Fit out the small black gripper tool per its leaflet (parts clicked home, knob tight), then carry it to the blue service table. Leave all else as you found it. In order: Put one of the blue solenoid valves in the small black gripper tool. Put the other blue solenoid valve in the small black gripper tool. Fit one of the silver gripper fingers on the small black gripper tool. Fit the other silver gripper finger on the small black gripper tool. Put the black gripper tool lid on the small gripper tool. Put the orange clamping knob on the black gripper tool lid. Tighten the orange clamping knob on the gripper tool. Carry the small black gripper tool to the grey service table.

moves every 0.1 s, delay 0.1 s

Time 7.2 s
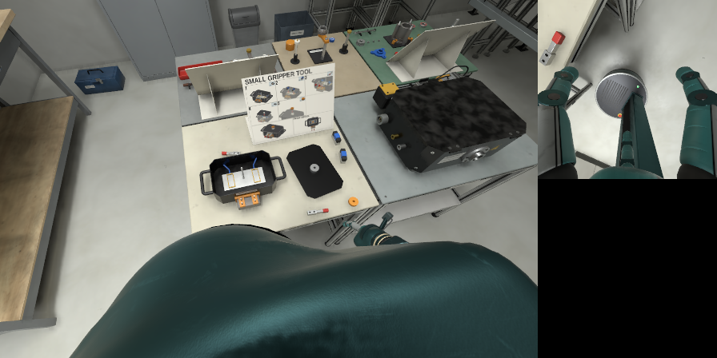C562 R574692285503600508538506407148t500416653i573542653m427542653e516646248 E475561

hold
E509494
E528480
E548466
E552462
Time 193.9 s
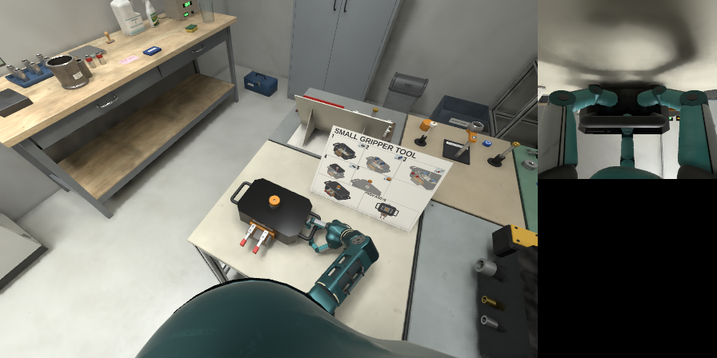C553 R539701338430559540432460439029t500478637i520512636m480512636e519647261 E488552

Rt500503500i496498500m504498500
Rt500503500i496498500m504498500
Rt500503500i496498500m504498500
Rt500504500i496498500m504498500
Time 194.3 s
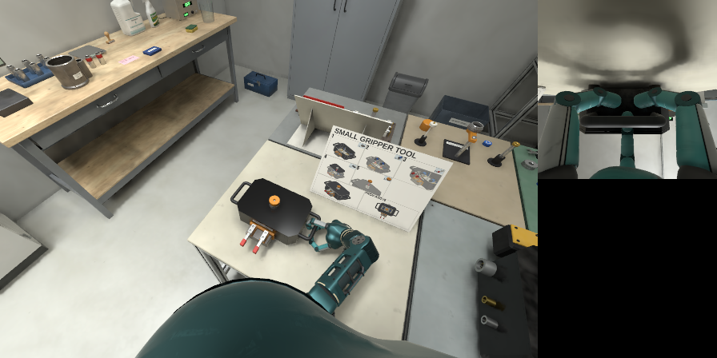C553 R539701338430559540432460439019t500482637i515509636m484509636e519647261 E488552

Rt500504500i496498500m504498500
Rt500504500i496498500m504498500
Rt500504500i496498500m504498500
Rt500504500i496498500m504497500
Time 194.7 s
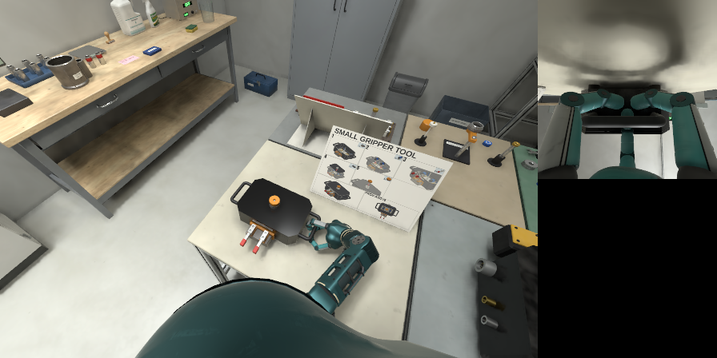C553 R539701338430559540432460439010t500487637i511507636m488507636e519647261 E488552

Rt500505500i496498500m504497500
Rt500505500i496498500m504497500
Rt500505500i496497500m505497500
Rt500502498i497498498m503498498
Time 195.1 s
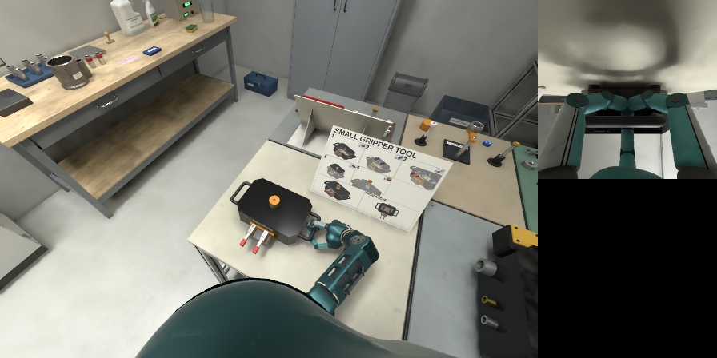C553 R539701338430559540432460439000t500492637i507504637m492504637e519647261 E488552

Rt500503498i496498497m504498497
Rt500504497m504497496
Rt500504498i496498498
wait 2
R498496501
R497491502500500501500
R495486503
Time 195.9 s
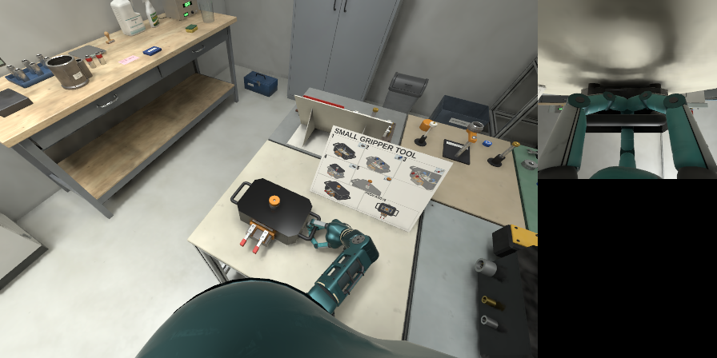C553 R538699339429558540432459439000t500492637i507504637m492504637e519648261 E488552

R493481504501500501500
R490473506501500502500t500511492i487493489m513492489
R489464507502500502500t500517485i479488479m521488479
R486461507502500502500t500520481i475486472m525486472
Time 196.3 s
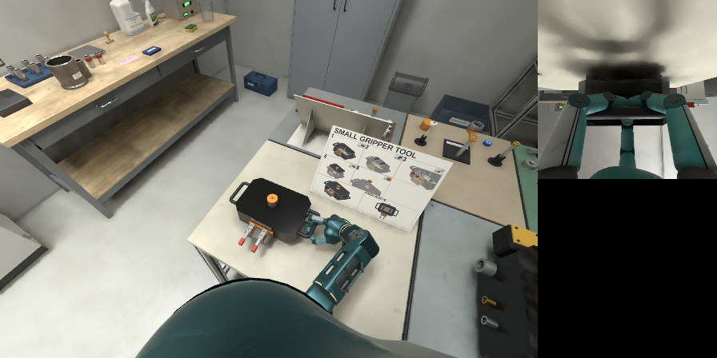C553 R534688341428556541433458439000t500493636i506503636m494503636e516648260 E488552

R485461508502500502500t500520482i476486473m524486473
R484463509502500502500t500519483i476486474
R483464510502499502500
R481465511
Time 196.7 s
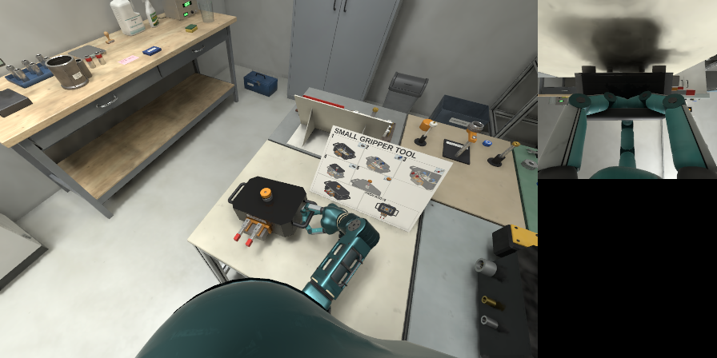C553 R528674344426553542434457438000t500494636i506503636m494503636e515648261 E488552

R479465512
R478467512501500500500
R478467512
R477468513
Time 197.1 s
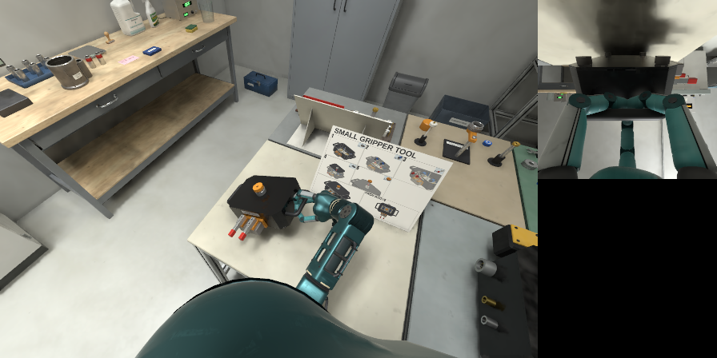C553 R521663348426553542434457438000t500494636i506503636m494503636e514648263 E488552

R476469514
R476470513
R476471513
R476469513
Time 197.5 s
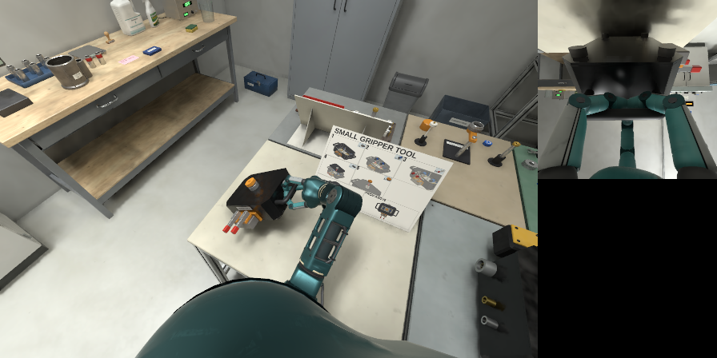C553 R511652354426552542434457438000t500494636i506503636m494503636e513646269 E488552

R476469512
R476470513
R476471513
R475472513
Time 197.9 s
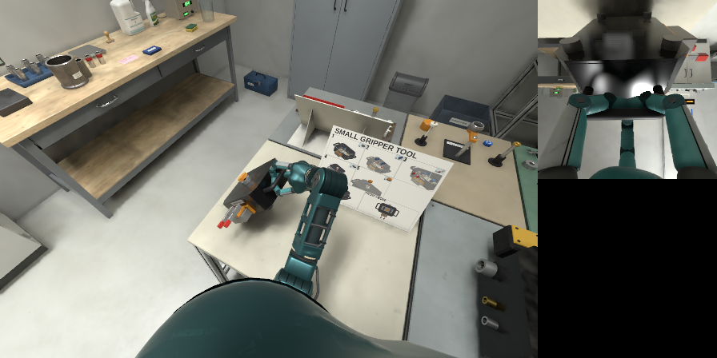C553 R501642360426552542434457438000t500494636i506503636m494503636e512644276 E488552

R474473513
R474475513
R474476514
R473478514
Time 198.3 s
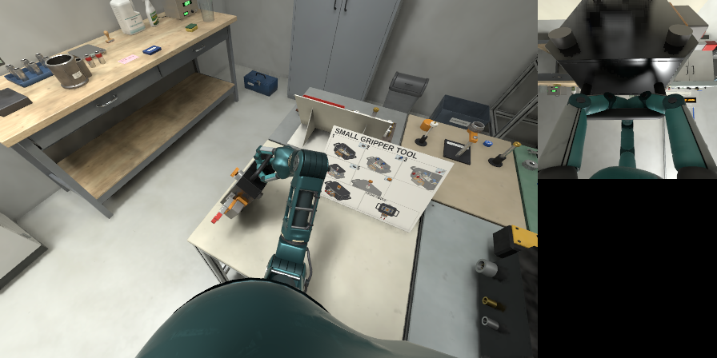C553 R489634366426552542435457438000t500494636i506503636m494503636e508640283 E488552

R473479514
R472480514
R472482514
R471483514
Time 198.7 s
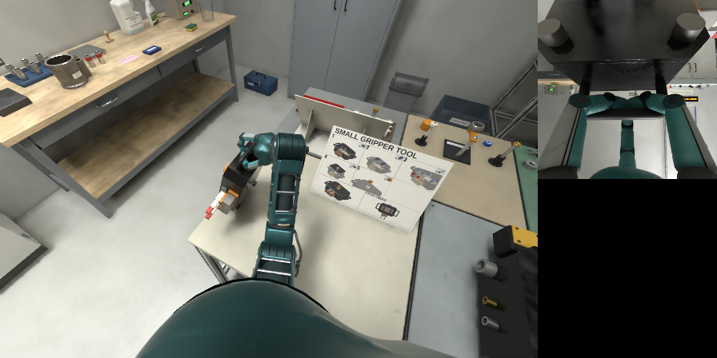C553 R476628374426552542435457438000t500494636i506503636m494503636e503636290 E488552

R471484515
R471483515
R473480513
R480470510
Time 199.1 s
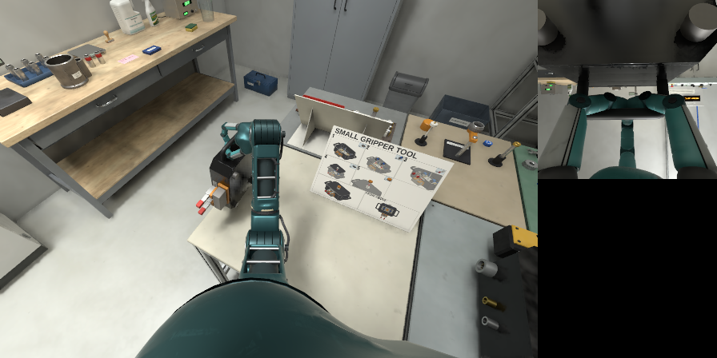C553 R464625381426553541435456438000t500494636i506503636m494503636e496631296 E488552

R489459506
R497455500t500519483
R500461496500500499500
R501470495
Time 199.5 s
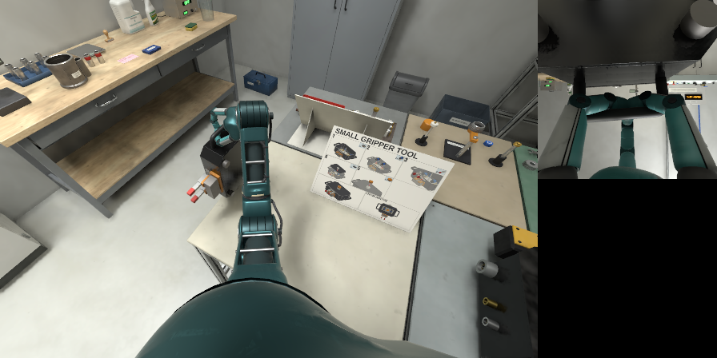C553 R460613383426552542434457438000t500494636i506503636m494503636e493624302 E488552

R502477495
R503483496
hold
hold
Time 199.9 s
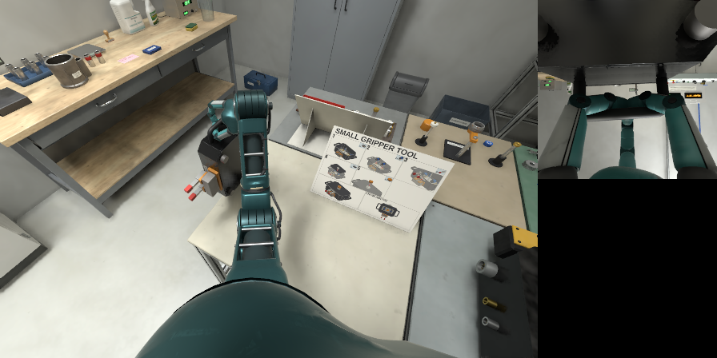C553 R460610383426552542434457438000t500494636i506503636m494503636e494622304 E488552

hold
hold
hold
R502489495500500498500
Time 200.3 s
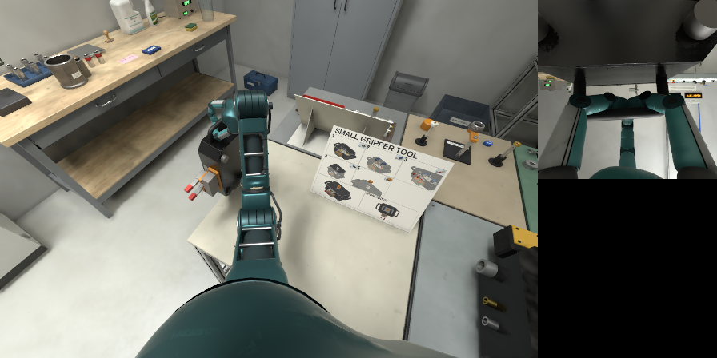C553 R460610383426552542435457438000t500494636i506503636m494503636e494622304 E488552

E502500
R504488495499500498500 E518494
E544486
E568479
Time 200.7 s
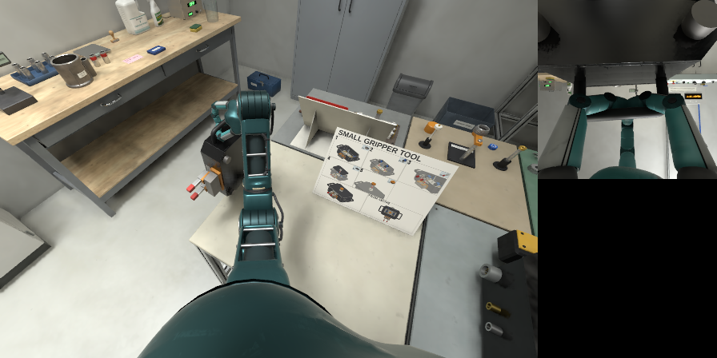C552 R475611386431553549428457445000t500494636i506503636m494503636e501623304 E494550

E573477
E556483
hold
Rt500518483
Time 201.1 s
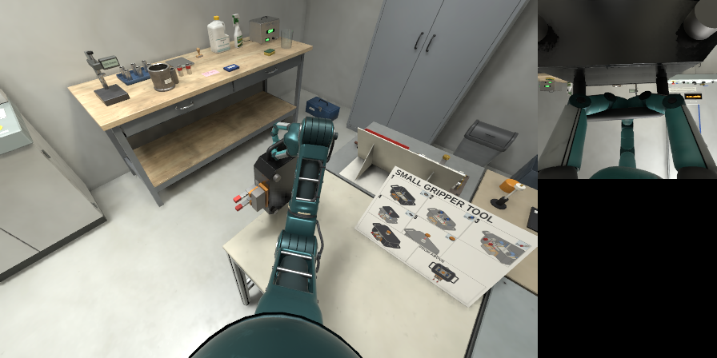C548 R510613387443553563418457462000t500494636i506503636m494503636e518624302 E506546

Ri477487474m522487474
Rt500517483
hold
Rt500516483i478487474m521488474
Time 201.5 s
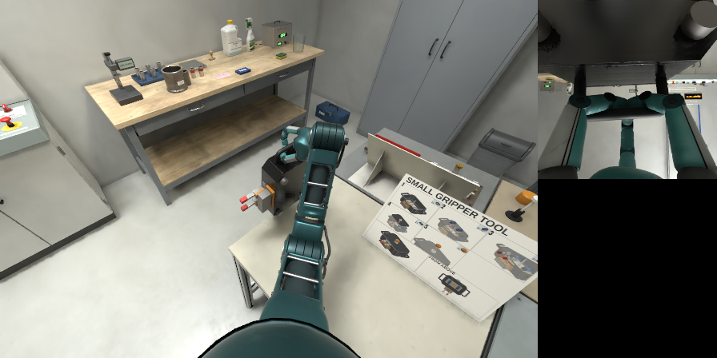C548 R513613387444553563418457463000t500494636i506503636m494503636e519624301 E507546

Rt500517483m522487474
Ri477487474 B497500503
Rt500518483 B492500510
Rm523487474 B485500517
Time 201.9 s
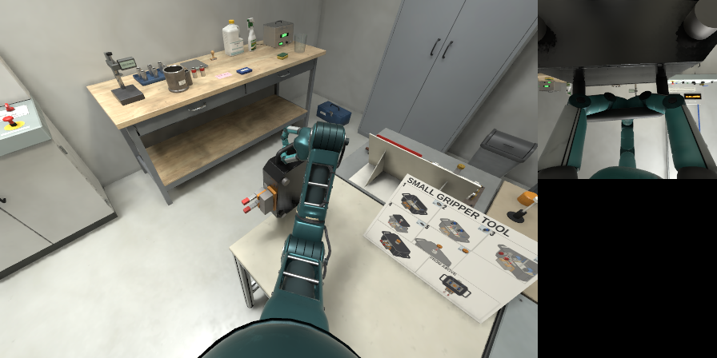C548 R513613386444553564417457463000t500494636i506504636m494503636e518624300 E507546

R498487493i476486474 B478500523
R496487492 B471500529
B464499535
Rt500519483m524486474 B458499542
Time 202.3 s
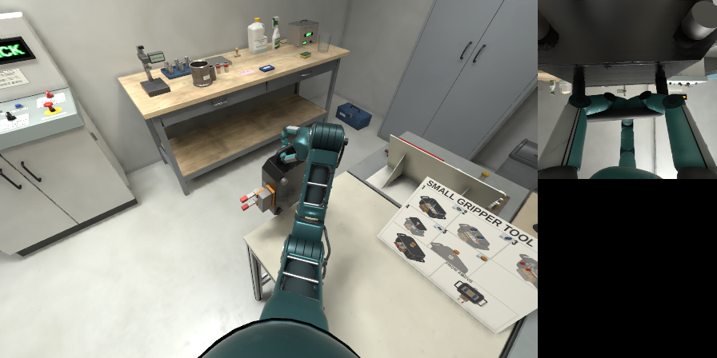C548 R512613387444553564417457463000t500494636i506504636m494503636e518624301 E507546

R501487492 B454499549
R502487492499500500500 B449499556
B445498564
B441498571
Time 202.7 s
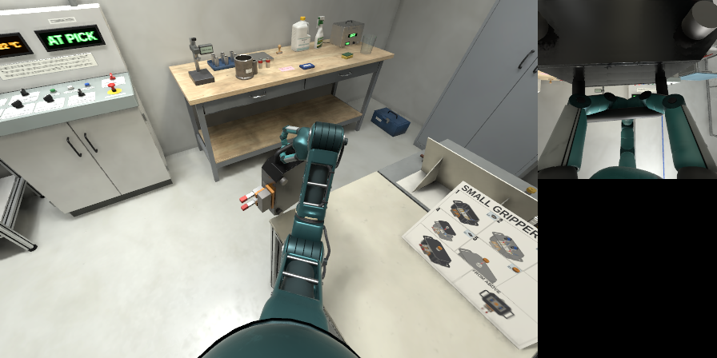C548 R512613387444553563418457463000t500494636i506504636m495503636e521624303 E507546

R499487492 B438497576
B435497580
B433496583
B433496585
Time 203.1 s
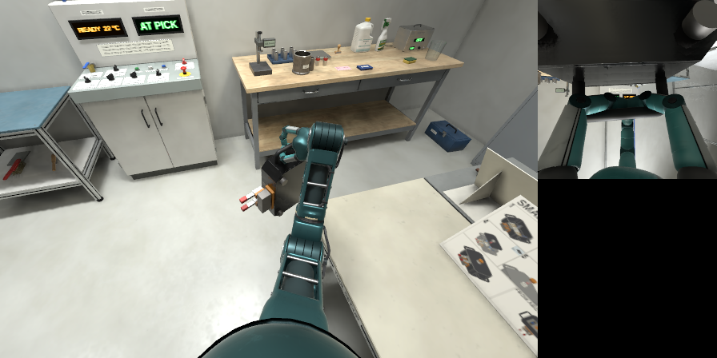C548 R512613387444553563418457463000t500494636i506504636m495503636e522624304 E507546

R502488494499500500500 B432495587
B433495586
B434495584
B436496580
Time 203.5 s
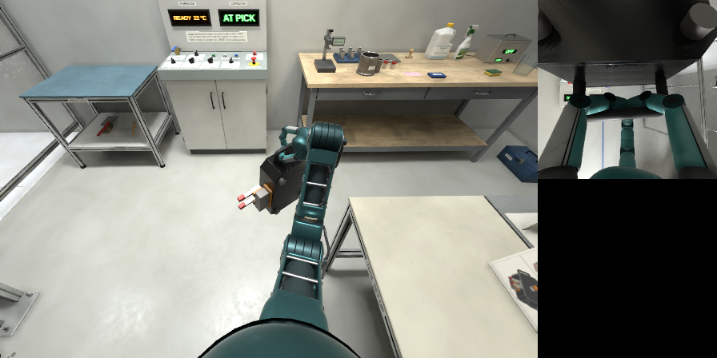C548 R512613387443553563418456463000t500494636i506503636m495503636e522624304 E507546

Rm524486473 B438496577
B441496575
R504488495500500500500 B446496570
R503488496 B450497563
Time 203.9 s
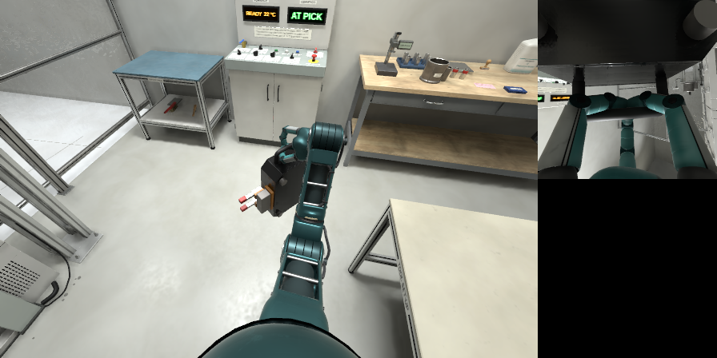C548 R512613387443552563418456463000t500494636i506503636m495503636e519625302 E507546

R503489496499500499500 B455497555
B460498549
R504488496 B467498541
B473499533
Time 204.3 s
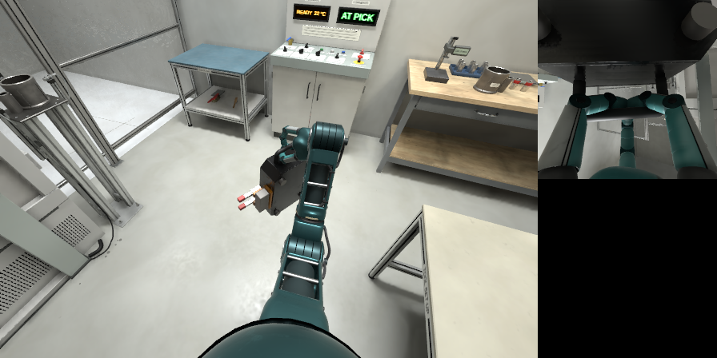C547 R512613387443553563418456463000t500494636i506503636m495503636e520624303 E507546

R504489497 B480499525
R504489497 B486499516
R505489497 B493499509
hold
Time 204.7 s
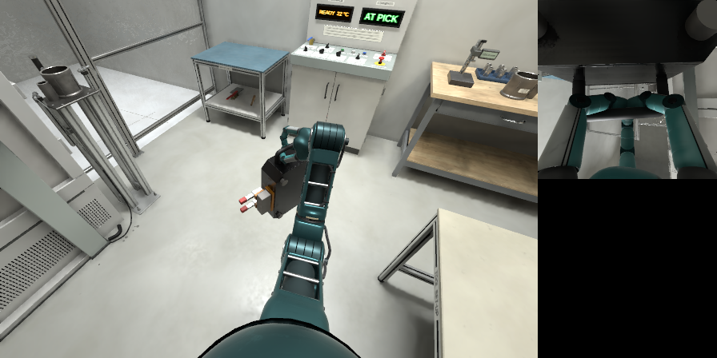C548 R513613387443553563418455464000t500494636i506503636m495503636e519624302 E507546

hold
hold
R500488495500500498500
hold
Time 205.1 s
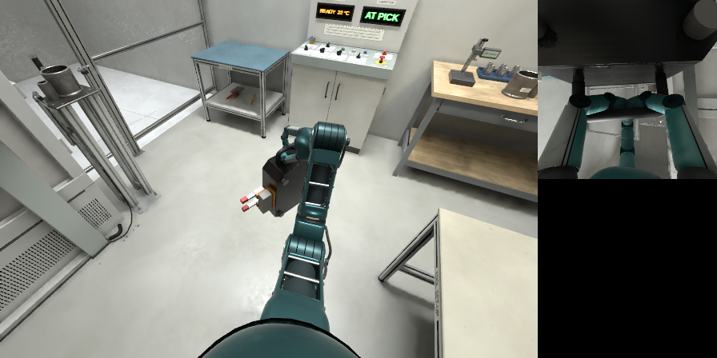C548 R513613387443553563418456463000t500494636i506504636m495503636e519624301 E507546

hold
hold
hold
hold
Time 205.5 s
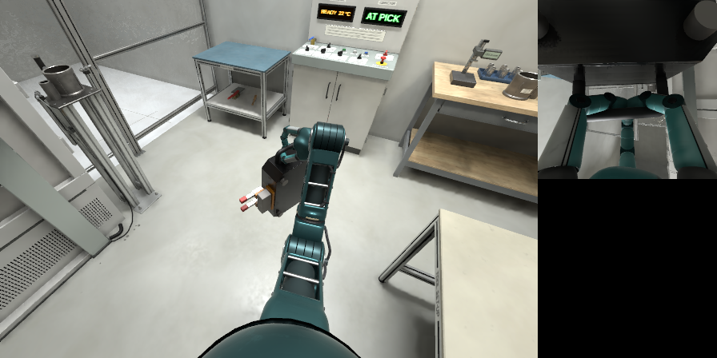C548 R513613387443553563418456463000t500494636i506504636m495503636e519624301 E507546

R501491494498500499500 B501500500
B504500501
R500490494 B509500503
B516500506
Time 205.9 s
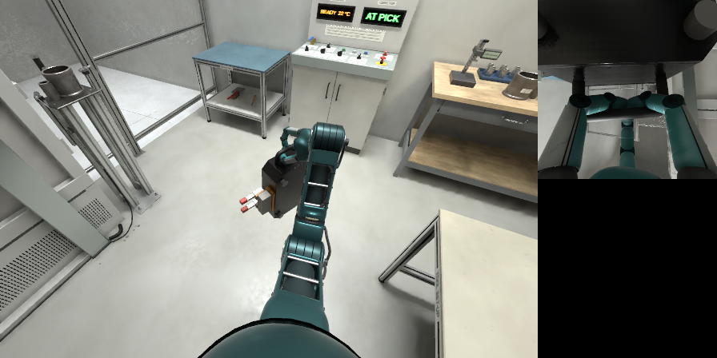C547 R512613387443553563418456464000t500494636i506503636m495503636e519625302 E507546

B523500510
B529501514
B534501518
B539501519
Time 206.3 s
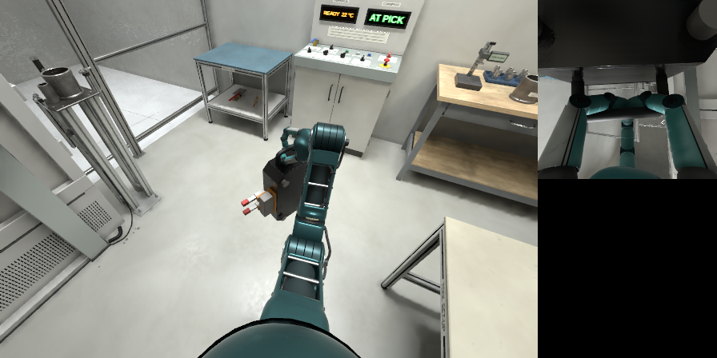C548 R512614386443553563418456464000t500494636i506504636m495503636e518625299 E507546

B545501519
R499488496 B550502521
B555502522
B559502521
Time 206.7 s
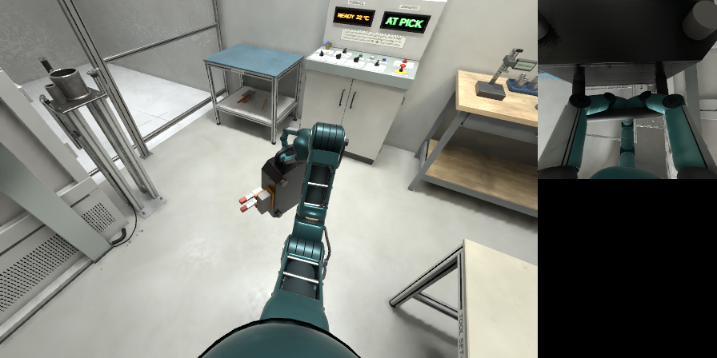C548 R512613387443553563418456464000t500494636i506504636m495503636e519625302 E507546

B563502521
B566503522
B569503522
B572503521
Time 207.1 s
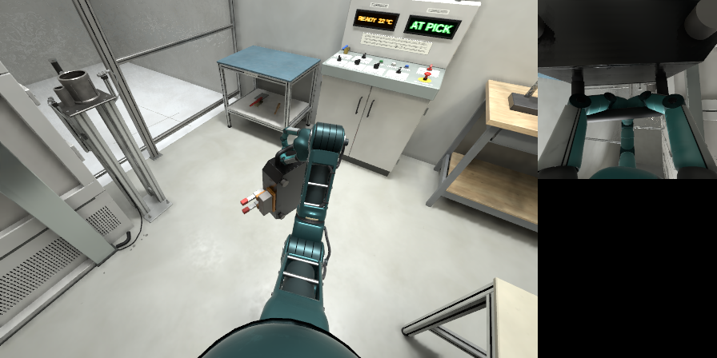C548 R512613386443553563418456464000t500494636i506504636m495503636e518625302 E507546

B573503521
B575503521
B576502521
B577502521
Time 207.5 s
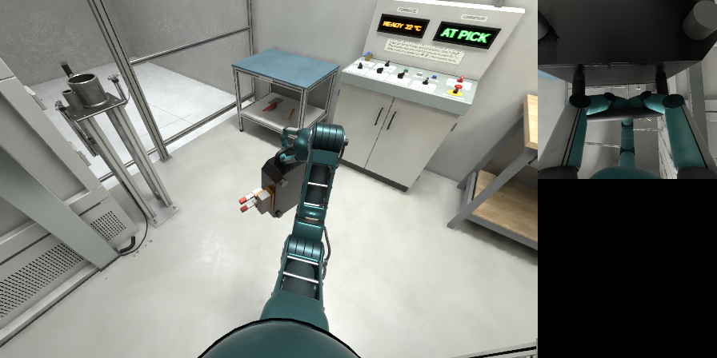C548 R512614386443553563418456464000t500494636i506504636m495503636e518625301 E507546

B577502522
B576502522
B574502521
B573502522
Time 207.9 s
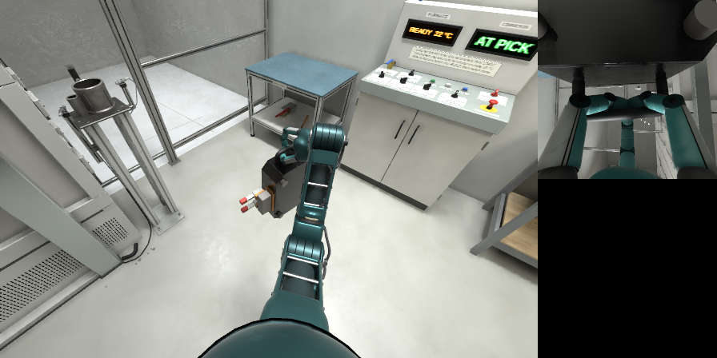C548 R512614386443554563418456464000t500494636i506504636m495503636e518625301 E507546

B570502521
B568502520
B565502518
B561502517
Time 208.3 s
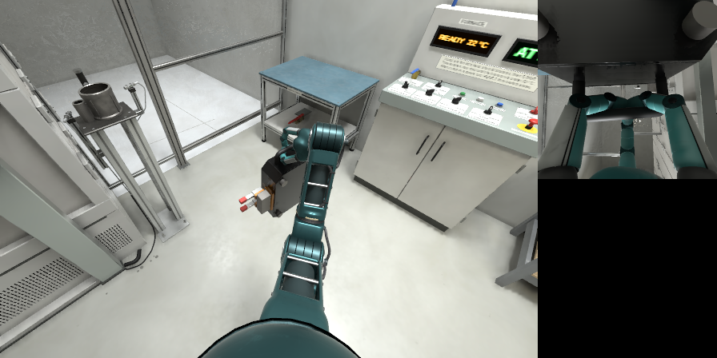C548 R512614386443553563418456464000t500494636i506504636m495503636e518625301 E507546

R502488494 B557501515
B553501514
B548501514
B542501513
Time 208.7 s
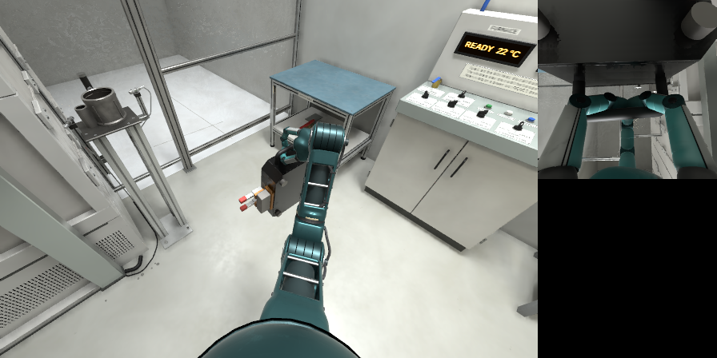C548 R512614386443554563418456464000t500494636i506504636m495503636e518624300 E507546

B537501510
B532501508
B526501506
R501487493 B520500503
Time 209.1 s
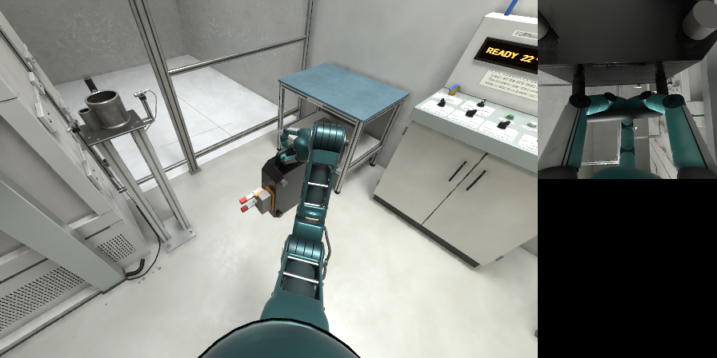C548 R512614386443554563418456464000t500494636i506504636m495503636e519624299 E507546

B513500502
B507500501
B503500502
B505500503
